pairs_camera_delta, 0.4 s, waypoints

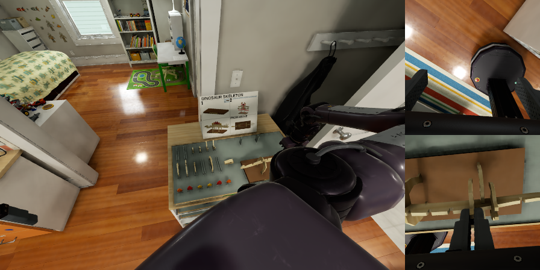R 444 101 729, 0 67 75, 98 -13 12, 4. L -448 226 290, 0 67 74, 77 -48 43, 110. Base. Head -40 48. Camera 1587, 0 -67 -75

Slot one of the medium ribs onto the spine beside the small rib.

R: position x=-1 y=+4 z=+5 rotation rx=+0.1 ry=+0.0 rz=+0.0 grip=-4 | L: position x=+0 y=+0 z=+0 rotation rx=+0.1 ry=+0.0 rz=+0.0 | base forward=+0 left=+0 turn_left=+0.0 | head pan=+0.1 tilt=+0.0
